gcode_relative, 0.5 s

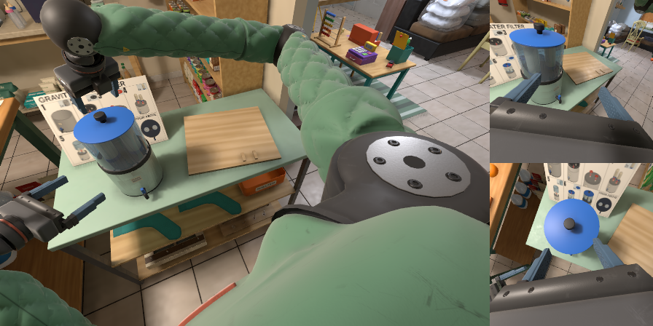R 715 -123 415, 47 9 -88, 19 -98 0, 80. L 591 34 295, 38 -87 -29, -92 -38 -7, 110. Base. Camera 115 -57 733, 44 -45 -78, -71 -70 0

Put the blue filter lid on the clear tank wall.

M2
